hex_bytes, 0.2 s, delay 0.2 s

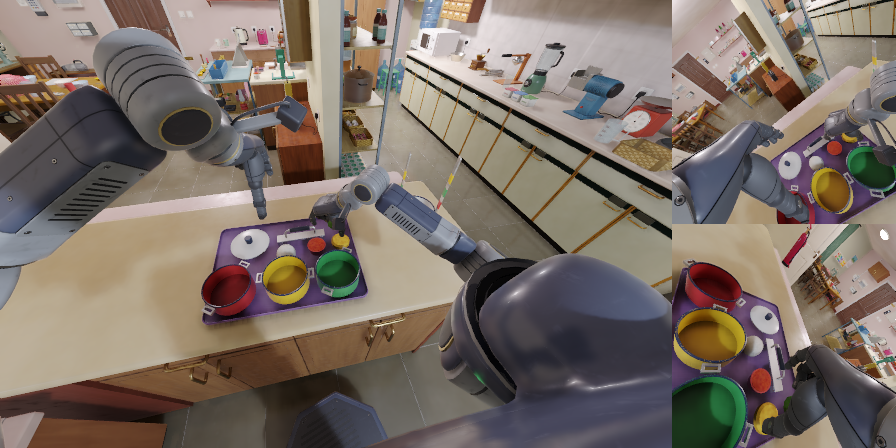R -25 503 453, 4 99 10, -89 -1 46, 54, tips 15 0 124, 15 94 125, 6 44 75, -10 40 66, -21 39 59. L -135 265 334, 5 100 6, 13 5 -99, 96, tips 15 12 123, 21 -106 124, 4 -106 125, -13 -107 122, -28 -104 102. Base. Camera 681, 0 73 68, 100 0 0

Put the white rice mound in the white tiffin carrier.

8AB9CA9337EE7D87036F48008008008008008008008008008008008008008008007FB800800800800800000800800800800800800800800800800800800800800800800800800
